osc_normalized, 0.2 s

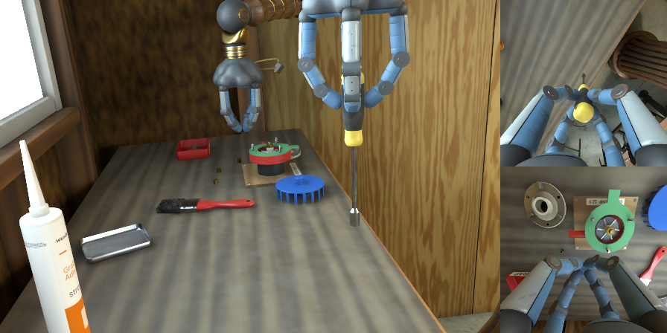R 685 -379 1074, 1 0 -100, 78 63 1, 11, tips 0 -16 178, 15 0 179, 0 15 178, -15 0 179. L 617 249 1250, 0 0 -100, -38 -92 0, 26, tips 0 23 177, 22 0 178, 0 -23 178, -21 0 177. Base. Camera 863 868 1383, -14 -94 -32, -98 18 -9

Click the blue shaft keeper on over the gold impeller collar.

[-0.171, 0.185, 0.057, 0.000, 0.000, 0.000, 1.00, 0.000, 0.000, 0.000, 0.000, 0.000, 0.000, 0.000, 0.000, 0.000, 0.000, 0.000, 0.000, 0.000, 0.000, 0.000, 0.000, 0.000, 0.000, 0.88, 0.000, 0.000, 0.000, 0.000, 0.000, 0.000, 0.000, 0.000, 0.000, 0.000, 0.000, 0.000, 0.000, 0.000, 0.000]
